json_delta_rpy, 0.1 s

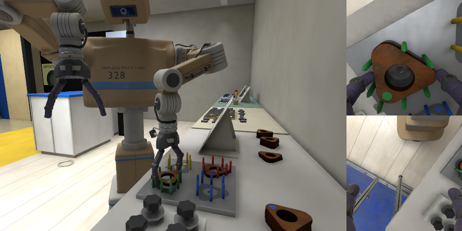R 376 -164 267, 0 0 -100, 0 100 0, 126, tips 0 -74 146, 0 74 147. L 384 103 52, 0 0 -100, -59 81 0, 87, tips 0 53 146, 0 -50 147. Base. Camera 984 -7 352, -96 21 -17, 21 98 0

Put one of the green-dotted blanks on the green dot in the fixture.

{"left": {"position": {"x": 0.1, "y": -0.1, "z": -6.5}, "grip": 0.57, "thumb": {"thumb_x": 0.0, "thumb_y": 2.5, "thumb_z": 0.4}, "index": {"index_x": 0.0, "index_y": -3.8, "index_z": 0.7}}}
